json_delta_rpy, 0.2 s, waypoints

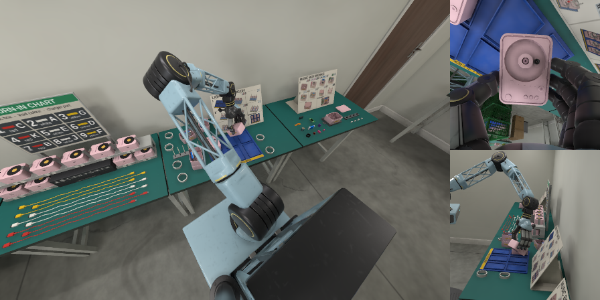R 591 -345 944, -27 -13 -95, 46 -89 -1, 76, tips 0 -51 176, 30 48 178, 0 48 178, -30 48 178. Camera 1 161 1697, 49 -34 -80, -57 -82 0

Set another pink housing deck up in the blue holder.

{"arm": {"position": {"x": -1.5, "y": 8.4, "z": -4.0}, "rotation": {"roll": 3.6, "pitch": -6.5, "yaw": -7.1}, "grip": 0.41, "thumb": {"thumb_x": 0.0, "thumb_y": 21.0, "thumb_z": -3.0}, "index": {"index_x": 0.0, "index_y": -12.9, "index_z": -1.1}, "middle": {"middle_x": 0.0, "middle_y": -13.0, "middle_z": -1.2}, "ring": {"ring_x": 0.0, "ring_y": -13.0, "ring_z": -1.1}}}
